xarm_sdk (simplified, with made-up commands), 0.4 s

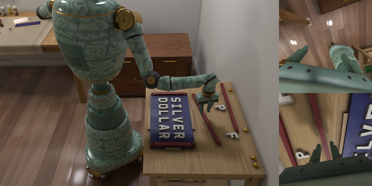R 77 -678 58, 0 1 -100, -68 74 1, 30. L 349 383 74, 0 0 -100, 0 -100 0, 110. Base. Camera -925 -943 1055, 62 43 -65, 53 -84 -5
right.set_servo_cartesian([76.7, -677.8, 58.0, 179.6, 0.7, -137.5])
right.set_gripper_position(230)
left.set_servo_cartesian([348.8, 383.0, 73.6, -180.0, 0.0, 0.0])
left.set_gripper_position(850)
base.move(0.0, 0.0, 0.0)

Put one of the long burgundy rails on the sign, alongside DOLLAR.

right.set_servo_cartesian([76.5, -684.6, 40.4, 180.0, 0.3, -137.6])
left.set_servo_cartesian([348.5, 383.1, 73.4, -180.0, 0.0, 0.0])
